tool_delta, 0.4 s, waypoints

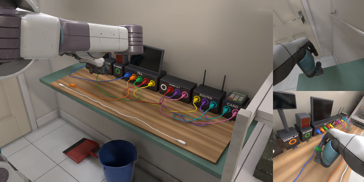R -218 648 1293, 5 95 32, 99 -1 -13, 3, tips 27 42 133, 27 74 135, 8 56 79. L -521 620 1525, 13 96 24, 84 2 -54, 15, tips 24 -33 133, 26 -84 135, 9 -54 93. Base. Camera 730, 0 51 86, 100 0 0

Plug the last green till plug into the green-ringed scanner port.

R508529510488500533497t503521489i504482489m500500500 L500500500500500500499t500500500i500500500m500500500 B500500500
